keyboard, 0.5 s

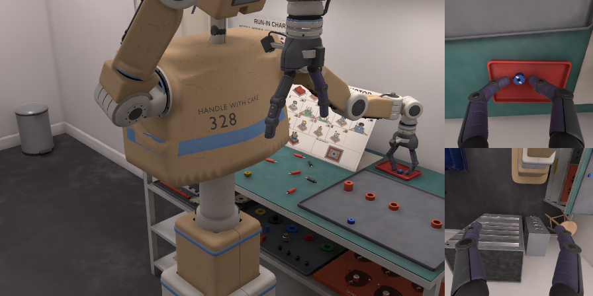R 132 305 821, 0 100 0, 74 0 67, 126, tips 0 -74 146, 0 74 147. L 634 789 1601, 0 100 0, -65 0 76, 32, tips 0 25 146, 0 -24 146. Base. Camera 809, 0 40 92, 100 1 0

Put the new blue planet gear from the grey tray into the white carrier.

L> a1 r33 x4 thumb 0 -3 0 index 0 3 0
